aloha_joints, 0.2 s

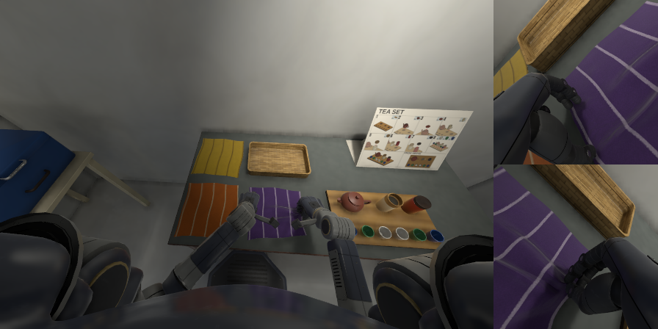R joints -11 -28 14 113 14 -50 -13, 336 -218 46, 0 0 -100, 99 12 0, 0, tips 17 46 122, 23 57 126, 5 53 123, -10 43 56, -22 42 51. L joints -5 -10 -38 99 -27 -60 36, 346 -10 36, 0 0 -100, -98 20 0, 60, tips 15 -9 125, 23 -84 126, 7 -85 125, -10 -40 66, -21 -39 60. Torso joints 650. Base. Head 3 56. Camera 102 3 740, 56 3 -83, 5 -100 0
[-0.092, -0.170, -0.659, 1.723, -0.469, -1.046, 0.635, 0.62, 0.015, -0.009, 0.125, 0.023, -0.084, 0.126, 0.007, -0.085, 0.125, -0.010, -0.040, 0.066, -0.021, -0.039, 0.060, -0.184, -0.486, 0.253, 1.970, 0.249, -0.866, -0.222, 0.00, 0.017, 0.046, 0.122, 0.023, 0.057, 0.126, 0.005, 0.053, 0.123, -0.010, 0.043, 0.056, -0.022, 0.042, 0.051, 0.650, 0.000, 0.000, 0.000, 0.050, 0.976]

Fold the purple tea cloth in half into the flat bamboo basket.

[-0.093, -0.174, -0.660, 1.698, -0.480, -1.022, 0.652, 0.62, 0.015, -0.010, 0.125, 0.024, -0.084, 0.126, 0.007, -0.085, 0.125, -0.010, -0.040, 0.065, -0.021, -0.039, 0.060, -0.185, -0.485, 0.253, 1.970, 0.249, -0.865, -0.222, 0.00, 0.019, 0.065, 0.112, 0.021, 0.042, 0.119, 0.005, 0.044, 0.119, -0.010, 0.043, 0.056, -0.022, 0.042, 0.051, 0.650, 0.000, 0.000, 0.000, 0.049, 0.976]
